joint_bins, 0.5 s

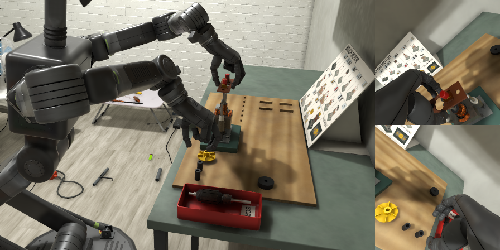R joints 137 55 -120 125 -108 72 -97, 481 -229 124, 0 1 -100, 98 -19 0, 40, tips 15 19 124, 24 74 125, 6 74 125, -9 41 66, -21 39 59. L joints 113 18 -79 90 68 -88 59, 567 6 212, 4 6 -100, -98 18 -3, 32, tips 14 -21 124, 23 -68 126, 6 -69 124, -10 -43 56, -22 -42 51. Torso joints 191. Base. Camera 452 -1085 601, 0 90 -44, 100 1 2

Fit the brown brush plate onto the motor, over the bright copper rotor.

126 141 123 134 120 126 123 107 128 128 128 128 128 128 128 128 128 128 128 128 128 128 128 126 128 121 133 125 133 135 47 129 133 130 129 125 129 128 126 129 128 128 128 128 128 128 128 128 128 128
